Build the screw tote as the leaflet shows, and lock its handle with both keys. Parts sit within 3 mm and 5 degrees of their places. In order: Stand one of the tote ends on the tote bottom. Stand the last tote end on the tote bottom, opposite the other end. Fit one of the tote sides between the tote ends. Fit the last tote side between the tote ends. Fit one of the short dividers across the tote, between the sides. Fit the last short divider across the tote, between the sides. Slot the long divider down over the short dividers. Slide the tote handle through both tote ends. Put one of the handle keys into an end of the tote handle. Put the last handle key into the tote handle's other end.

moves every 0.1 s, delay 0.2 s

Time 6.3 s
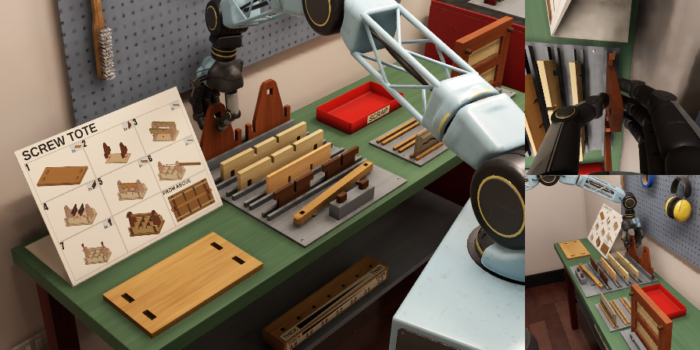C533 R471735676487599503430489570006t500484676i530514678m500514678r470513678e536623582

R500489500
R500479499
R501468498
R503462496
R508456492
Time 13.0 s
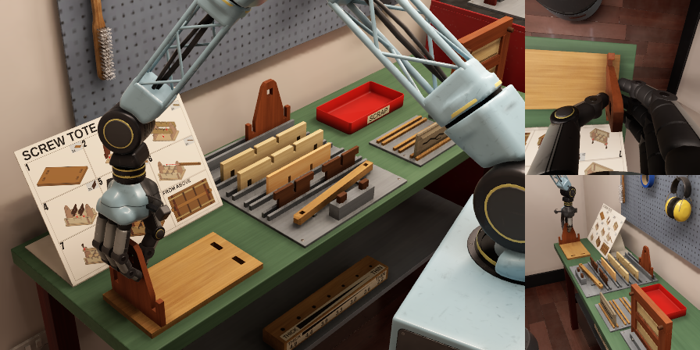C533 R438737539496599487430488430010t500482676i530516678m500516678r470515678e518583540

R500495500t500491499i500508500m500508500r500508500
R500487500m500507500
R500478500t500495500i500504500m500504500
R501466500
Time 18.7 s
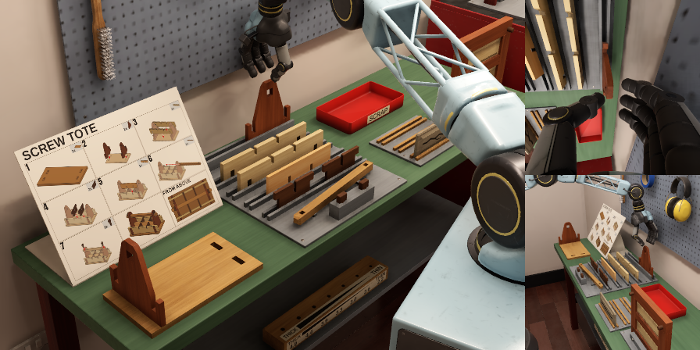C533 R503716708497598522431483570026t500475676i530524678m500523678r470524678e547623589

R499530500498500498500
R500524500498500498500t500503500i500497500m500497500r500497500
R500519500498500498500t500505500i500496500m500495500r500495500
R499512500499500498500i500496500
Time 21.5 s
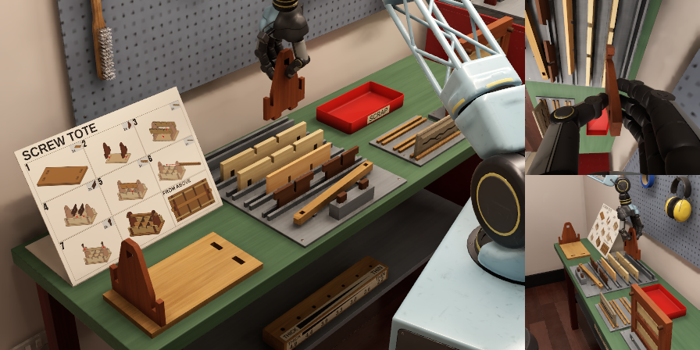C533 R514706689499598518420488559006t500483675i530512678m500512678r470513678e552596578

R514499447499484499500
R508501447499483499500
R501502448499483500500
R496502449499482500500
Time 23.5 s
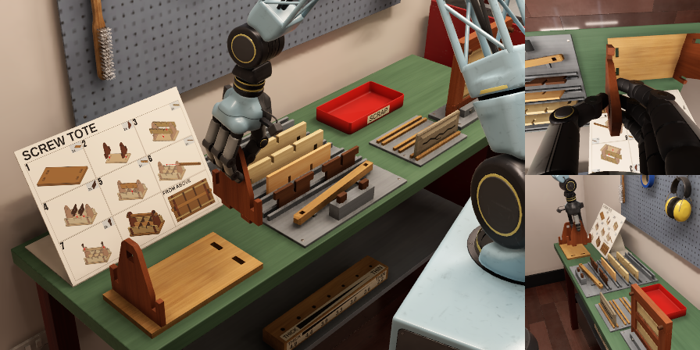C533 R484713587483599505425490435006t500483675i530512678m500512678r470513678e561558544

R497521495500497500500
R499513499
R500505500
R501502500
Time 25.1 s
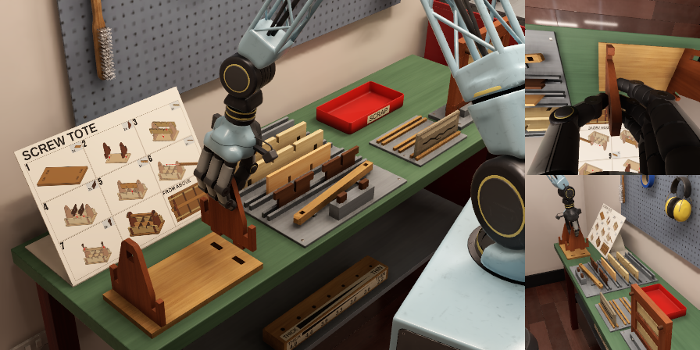C533 R481726581482598503431489429006t500483675i530512678m500512678r470513678e554563548

R499514499500500501500
R500511499
R501509500
R500508500
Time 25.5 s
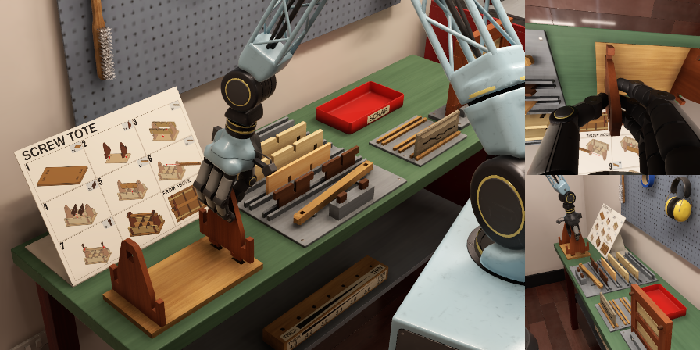C533 R480733581481598502430488429006t500483675i530512678m500512678r470513678e552568552

R500507500
R500506500
R500504500
hold
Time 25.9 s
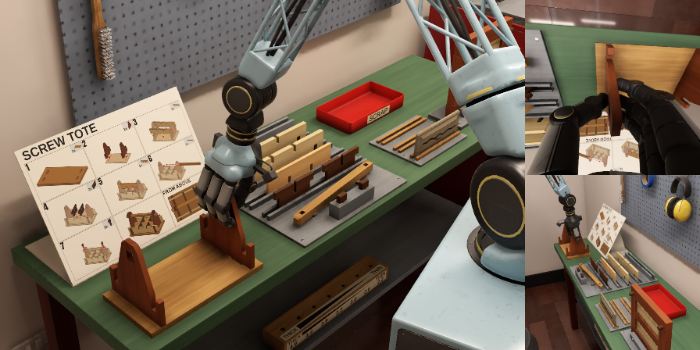C533 R480736581481598502430488429006t500483675i530512678m500512678r470513678e550570554

hold
Rt500517493i500490496m500489496r500489496
R500500500t500506498i500497499m500496499r500496499
Rt500499500i500501500m500501500r500501500
hold
R500500499i500501500m500501500r500501500
R500499499t500500499i500501500m500501500r500501500
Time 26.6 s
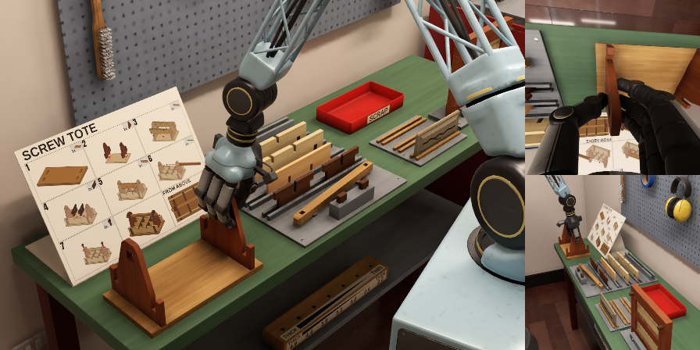C533 R480736581480598502430488429009t500481676i530514678m500514678r470514678e549570554

R500498500t500497500i500503500m500503500r500503500
R500495500t500493500i500508500m500509500r500508500
R500487500t500491500i500509500r500508500
R500476500t500495500
R501463500t500499500
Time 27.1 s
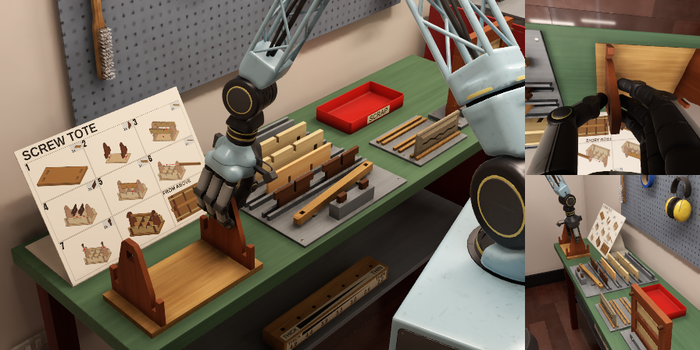C533 R480735581480598502430487429015t500479676i530517678m500517678r470517678e550570554

R501455501i500501500
R502452507499503500500
R503456514499507499500
R505475526498512499500
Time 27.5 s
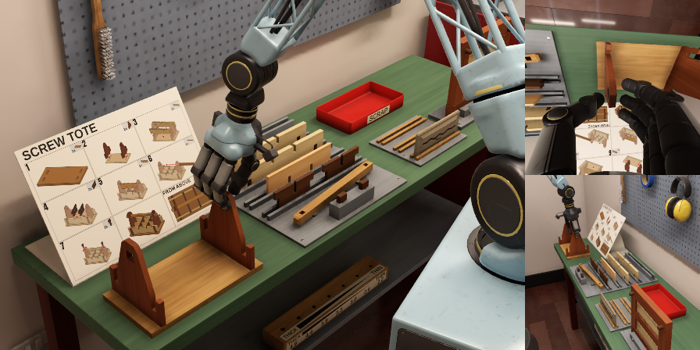C533 R481721581480598502430488429026t500474676i530523678m500523678r470523678e558561548

R506495536498516498500
R508509542497518498500
R508512541498519498500
R509512540499519498500
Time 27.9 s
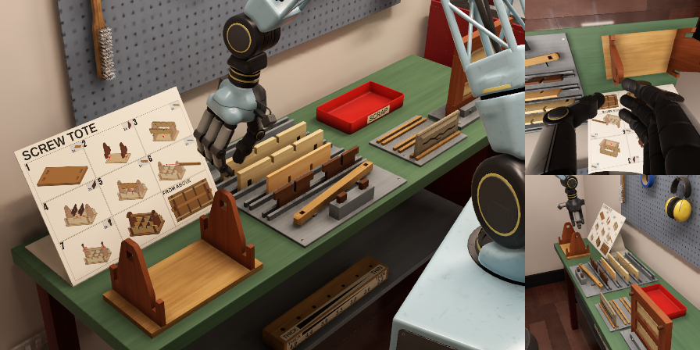C533 R483709592482598503419487442025t500475676i530523678m500523678r470523678e562558545

R508512540499519499500
R508513540498519499500
R509512541498518498500
R509512541499518498500
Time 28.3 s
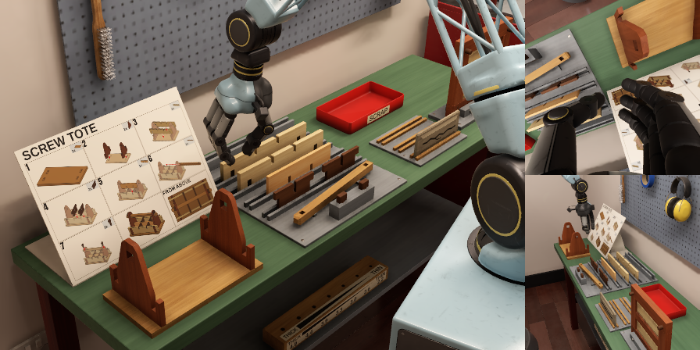C533 R486714610486599504406488468025t500475676i530523678m500523678r470523678e558565553

R508512540499519498500
R508512540499519499500
R508512540499518499500
R509512540499518498500
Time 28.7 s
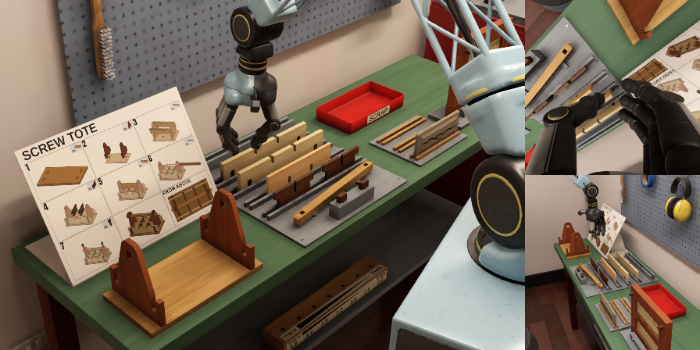C533 R491720630490599504400490500025t500475676i530523678m500523678r470523678e553576562

R509512540499519498500
R508512540499518498500
R508512540499518499500
R509513541499519499500
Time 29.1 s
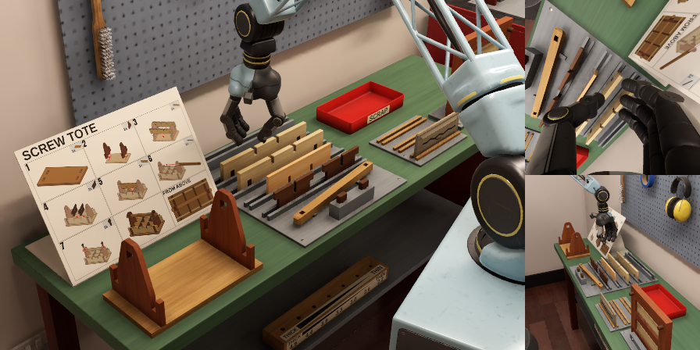C533 R494725645494600504403493525025t500475676i530523678m500523678r470523678e550584568

R509513541499519499500
R508512540499518498500
R508512539499518498500
R506516533499515499500
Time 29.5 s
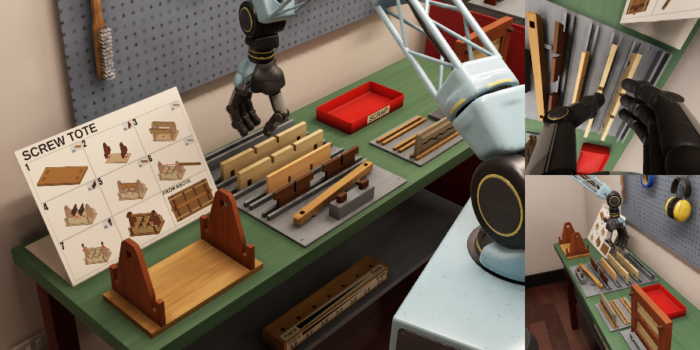C533 R498731666497600502416497555025t500475676i530523678m500523678r470523678e546602579

R505519524499511499500
R503517513500506500500
R501513504
R500507500
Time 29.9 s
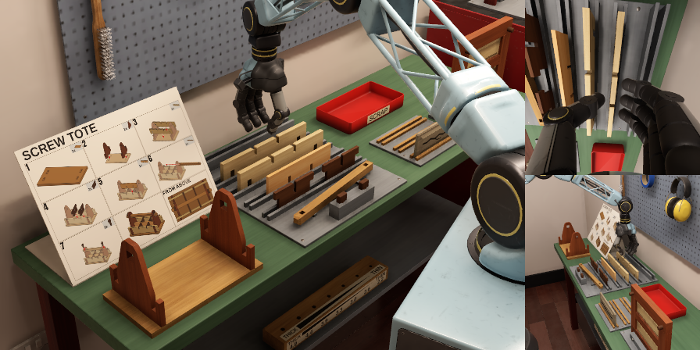C533 R501738678500600499429500570025t500475676i530523678m500523678r470523678e544617585

R500504499
hold
hold
hold
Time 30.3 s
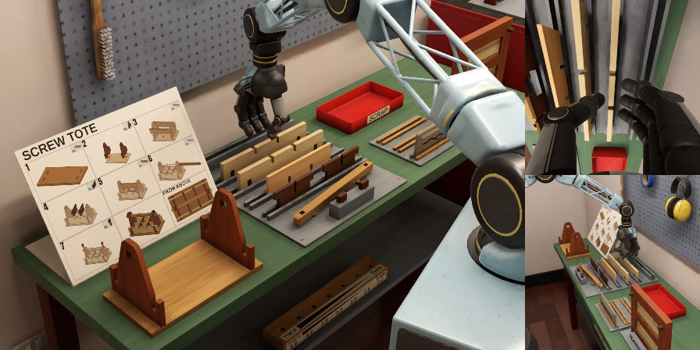C533 R501742679499600500429500571025t500475676i530523678m500523678r470523678e544618585

hold
R500505500
R500512499
R500517499
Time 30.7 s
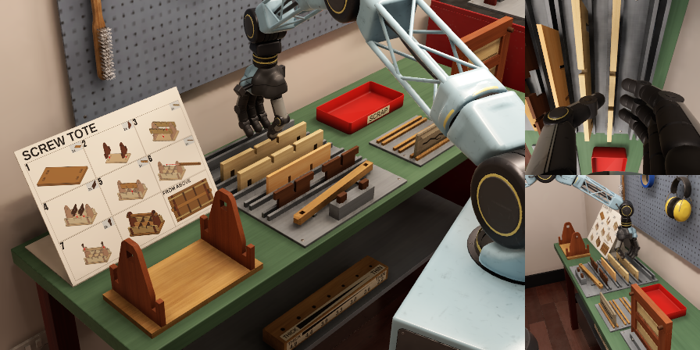C533 R501742679499600500429499571025t500475676i530523678m500523678r470523678e544619586

R500518500t500501500i500498500m500498500r500498500
R500516500t500505500i500495500m500495500r500495500
R500512499i500495500m500495500r500495500
R500506499t500505500i500495500m500495500r500495500
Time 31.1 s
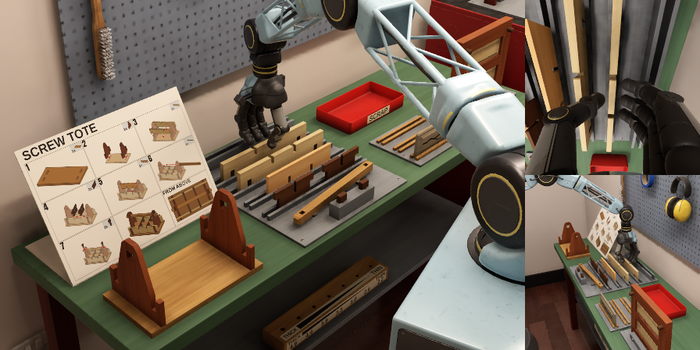C533 R501750679499600500429499571023t500476676i530522678m500522678r470522678e543623587

Rt500505500i500494500m500495500r500495500
Rt500505500i500495500m500495500r500495500
Rt500505500i500494500m500495500r500495500
Rt500500501i500494500m500495500r500495500
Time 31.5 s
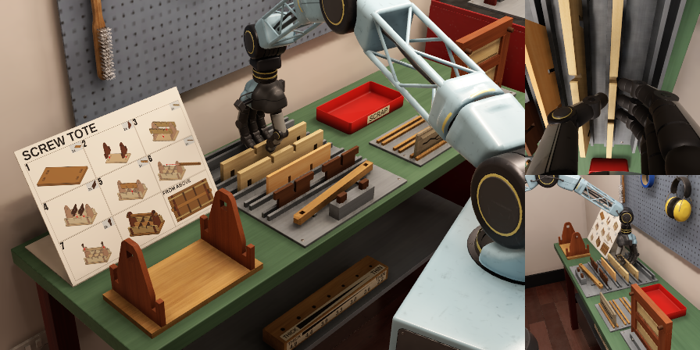C533 R501751678499600500429499571012t500481676i530516678m500516678r470516678e543624587

Rt500504498i500497499m500498499r500498499
Rt500514494i500493497m500493497r500493497
Rt500524488i500489494m500490495r500490495
Rt500525487i500487494m500488494r500488494
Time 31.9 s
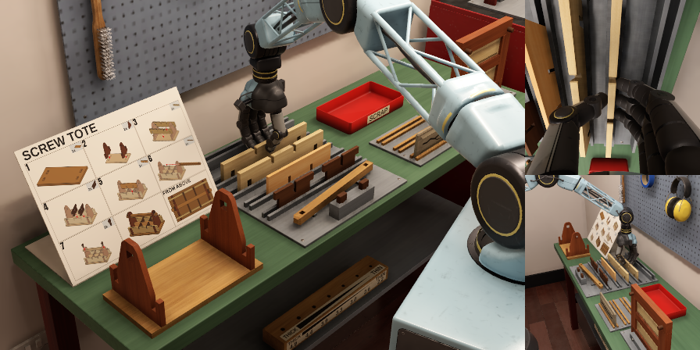C533 R501751678499600500429499571008t500482676i530513679m500513678r470513678e543624587

Rt500525488m500487495r500487495
hold
hold
hold
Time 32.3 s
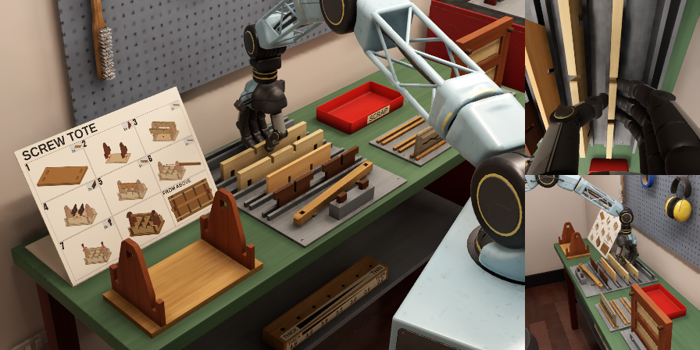C533 R501751678499600500429499571006t500484675i530513678m500513678r470513678e543624587

R501499500
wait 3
R500489499
R500477499
R500463497
R500455494
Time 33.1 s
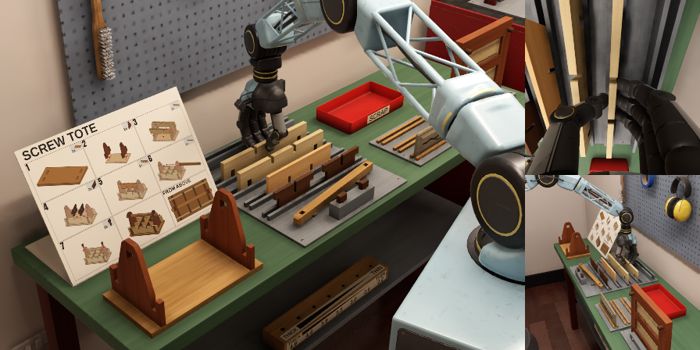C533 R501749678499600500429499571006t500484675i530513678m500513678r470513678e544621586

R499455482500500500500
R498460468
R497470455500500501500
R497481449
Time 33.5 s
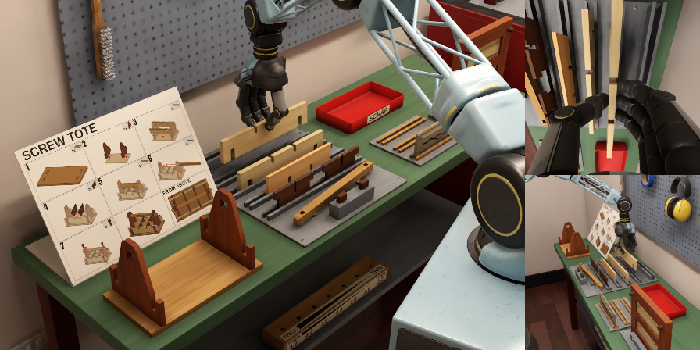C533 R501733675499600501429499571006t500484675i530513678m500513678r470513678e545608582

R498487447500500500500
R497487446501500500500
R497487445
R496487446500500501500
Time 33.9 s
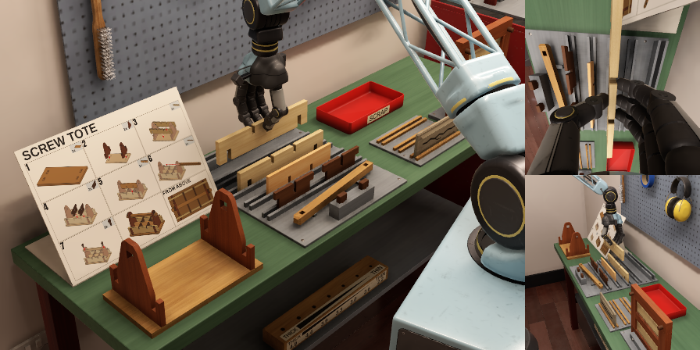C533 R500723651497600502429497571006t500484675i530513678m500513678r470514678e546583565

R493489448
R488490448
R480492450500500500500
R473495453
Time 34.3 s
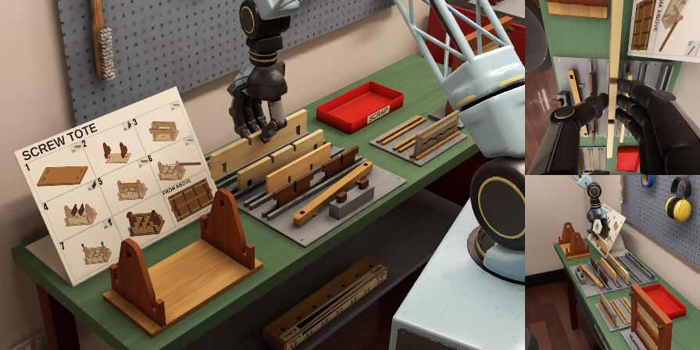C533 R498718630496600504430495571006t500484675i530513678m500513678r470514678e546572554

R467497457
R462499460
R461499461
R461500461
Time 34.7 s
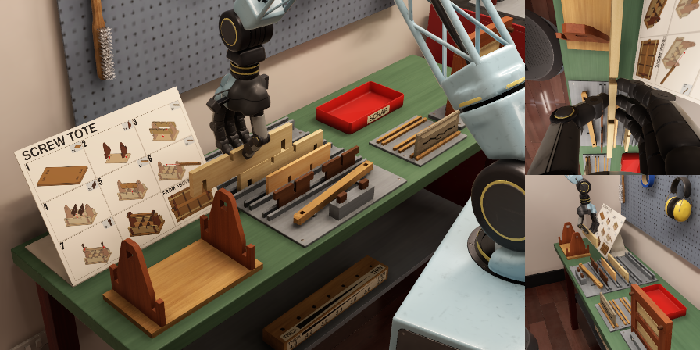C533 R487716609496600504430494571006t500484675i530513678m500513678r470514678e541565542

R461499461
R461499461
R461499462t500523489i500486494m500486494r500486494
R462501463
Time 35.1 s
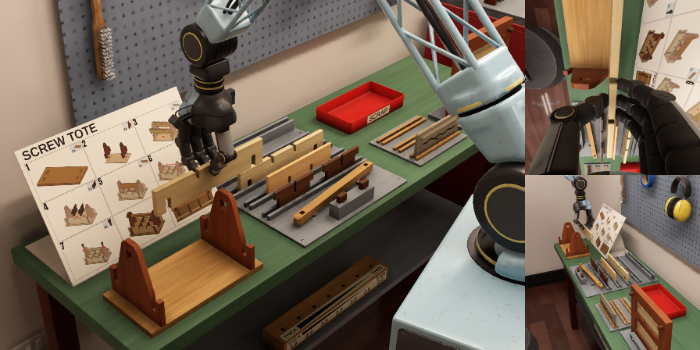C533 R467715590496600504430495571006t500484675i530513678m500513678r470514678e530566530

R465507466
R472516472
R483525483
R493530493
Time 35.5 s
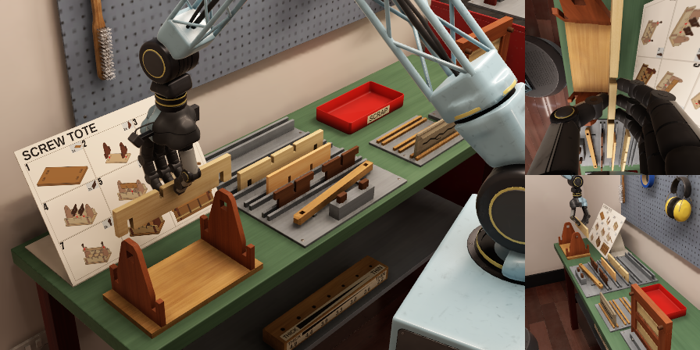C533 R452718574496600504430495571006t500484675i530513678m500513678r470513678e521569523

R499524499
R500515500
R500507500
R500503500
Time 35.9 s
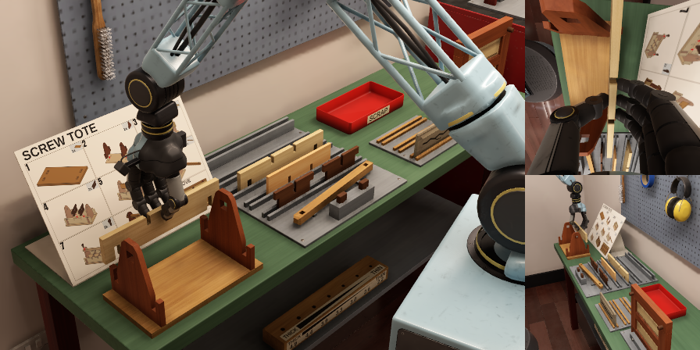C533 R449729571496600503430495571006t500484675i530513678m500513678r470513678e516575525

hold
hold
hold
hold
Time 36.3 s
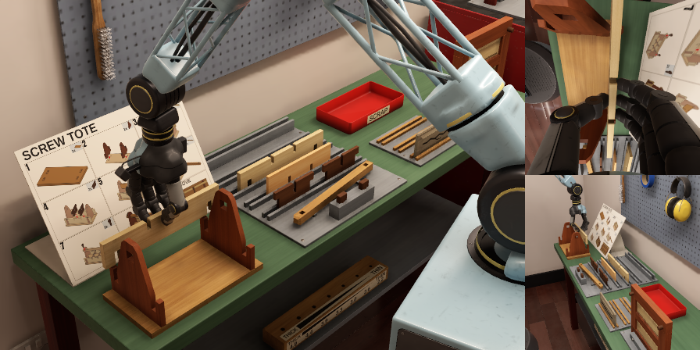C533 R448730571496600503430495571006t500484675i530513678m500513678r470513678e516575525

hold
R500500500
R500503499
R500505499
R500505499
R500505499
R500505500501500500500
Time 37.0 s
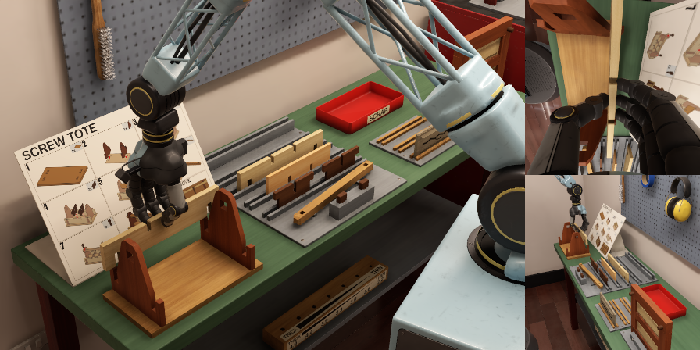C533 R448732571496600503430495571006t500484675i530513678m500513678r470513678e515576525

R500505500
R500505500
R501505500
R500505500
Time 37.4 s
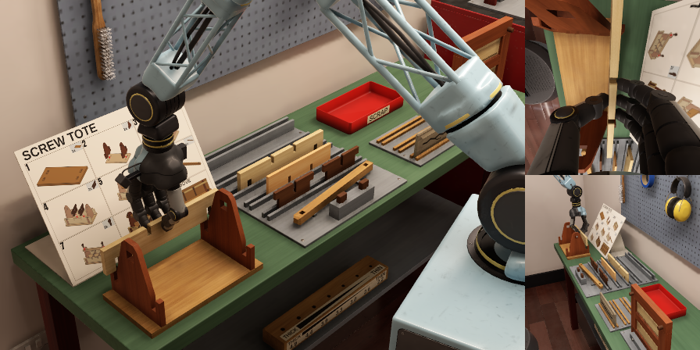C533 R448734570496600504429494571006t500484675i530513678m500513678r470513678e514577525

R500505500
R500505500
R500505500
R500505500
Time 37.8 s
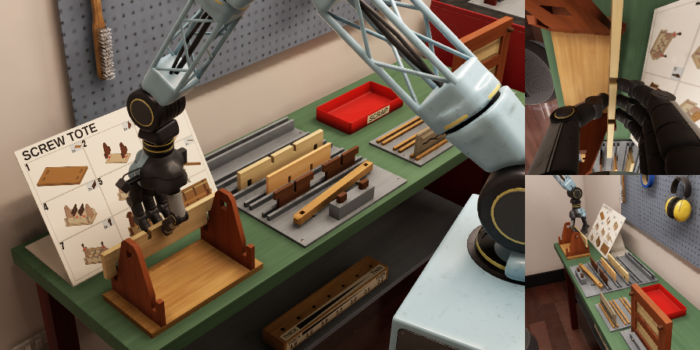C533 R448737570496600504430494571006t500484675i530513678m500513678r470513678e513579526

R500505500
R500505500
R500505500
R500505500
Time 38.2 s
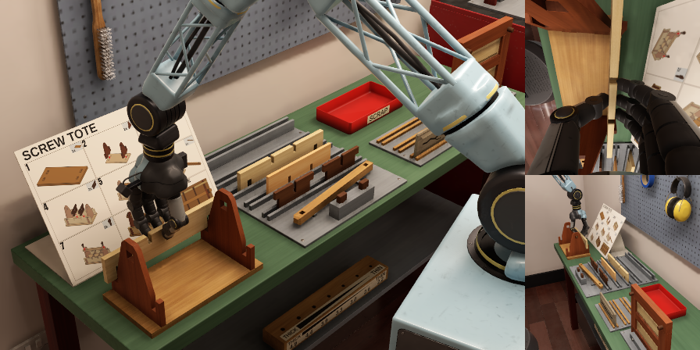C533 R448740571496600504430494571006t500484675i530513678m500513678r470513678e511581527

R501505500
R501505500
R500505500
R500505500
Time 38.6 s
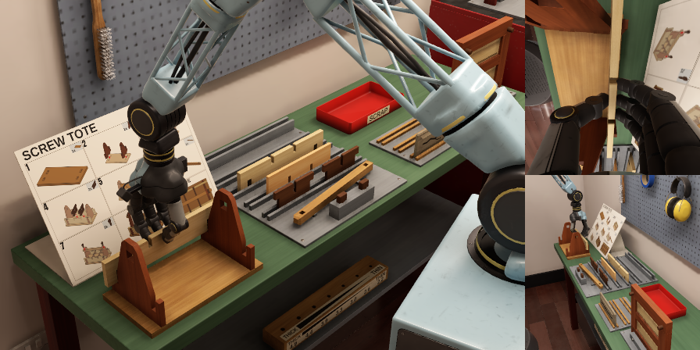C533 R448742571496600504430494571006t500484675i530513678m500513678r470513678e510582527

R500505500
R500505500
R500505500
R500505500
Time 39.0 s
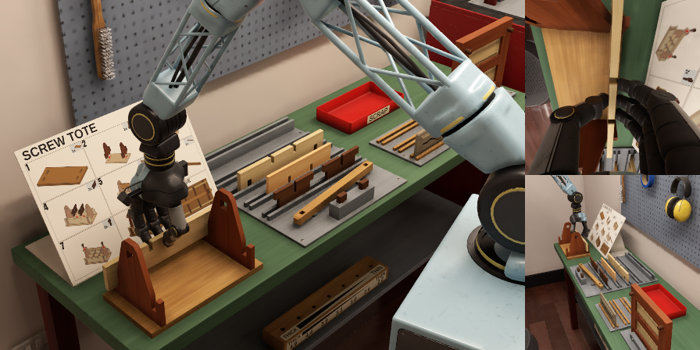C533 R448745571496600504430494571006t500484675i530513678m500513678r470513678e509584528

R500505500
R500505500
R500505500
R501505500
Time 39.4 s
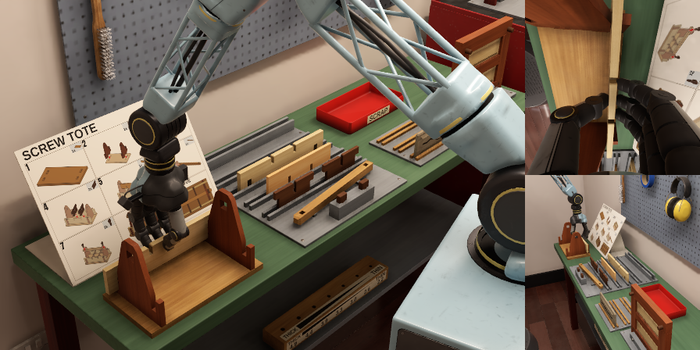C533 R448747571496600504430494571006t500484675i530513678m500513678r470513678e509585528

R501505500
R500505500
R500504500
hold
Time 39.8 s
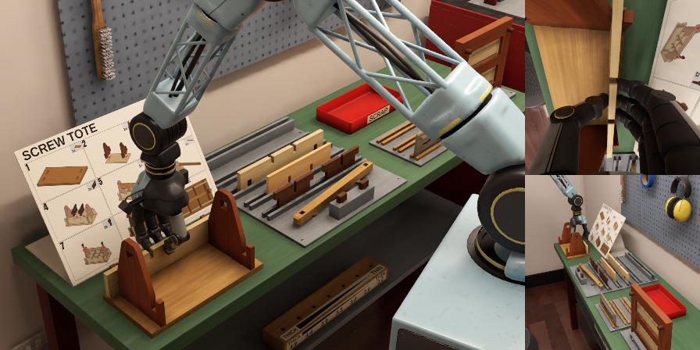C533 R448750571496600504430494571006t500484675i530513678m500513678r470513678e507587529

Rr500485493
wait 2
Rt500512495i500493497m500493497r500492497
R500500500t500501500i500499500m500499500r500500501
Rt500499500i500501500m500501500r500501500
hold
R500500500t500500499i500501499m500501499r500501499
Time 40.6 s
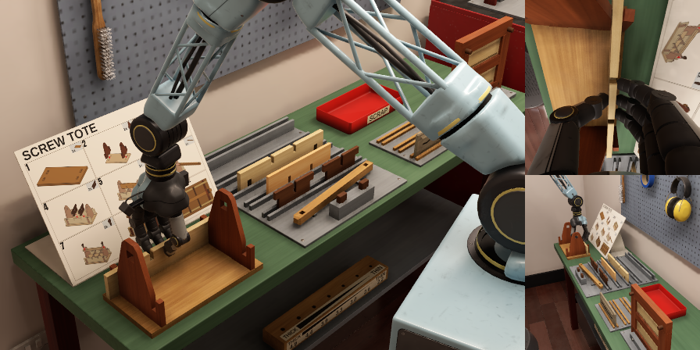C533 R448750571496600504430494571010t500482676i530515678m500515678r470515678e507587529

R500499500t500499500i500501500m500501500
R500498500t500495500i500505500m500505500r500505500
R500495500t500491500i500508500m500508500r500508500
R500488500t500492500m500507500r500507500
R500478500t500496500i500504500
R501466500
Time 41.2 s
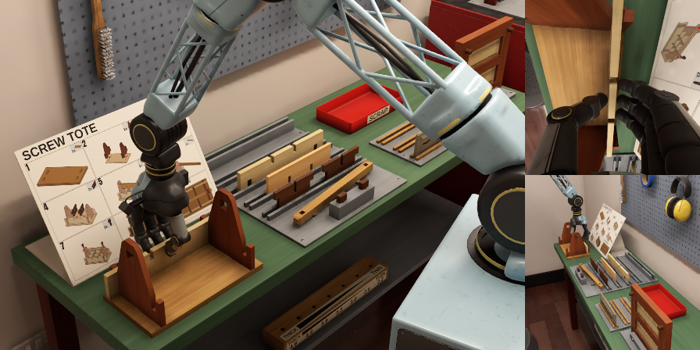C533 R448748571496600504430494571021t500477676i530520678m500520678r470520678e508585529

R502457502t500501500
R506453509
R512456518
R520470531
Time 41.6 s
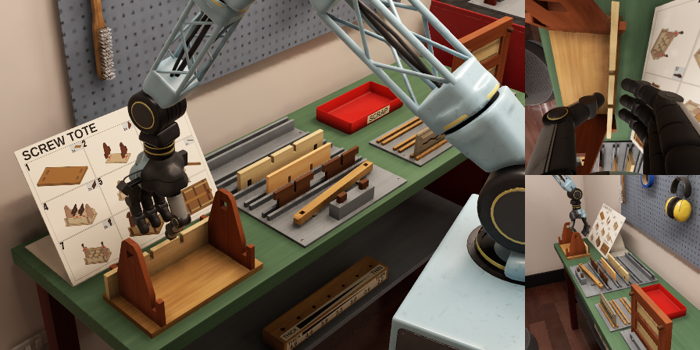C533 R449735571496600504430494571026t500474676i530523678m500523678r470523678e514578526

R526486540499500499500
R529499545
R529506545
R529508544499500500500
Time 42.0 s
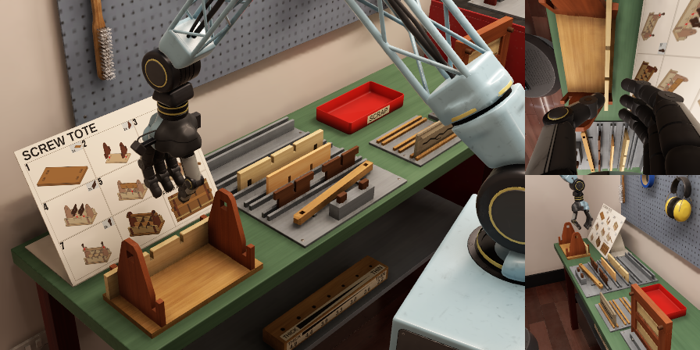C533 R458722586496600504429495571025t500475676i530523678m500523678r470523678e525571532

R529507544
R530507545500500499500
R530508544500500499500
R529507545
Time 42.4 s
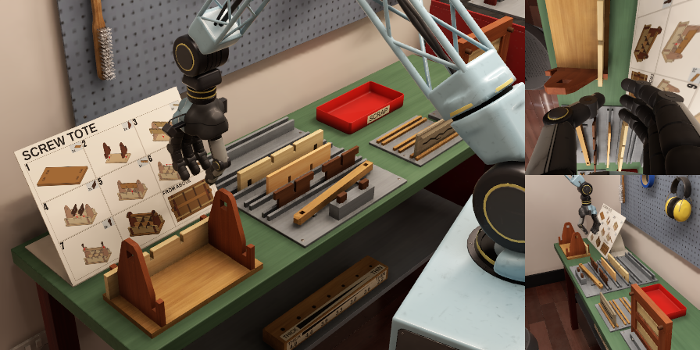C533 R469724603496600503429495571025t500475676i530523678m500523678r470523678e529574542

R530507545499500499500
R530507545
R529508544
R529507544
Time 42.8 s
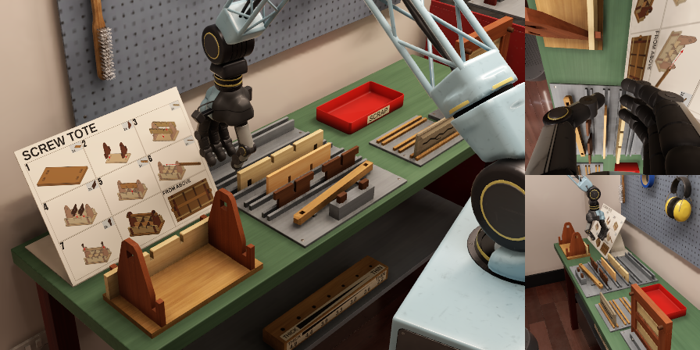C533 R484728625498600501429498571025t500475676i530523678m500523678r470523678e537581557

R529507544
R529507544500500500500
R529508544500500499500
R529508544500500499500
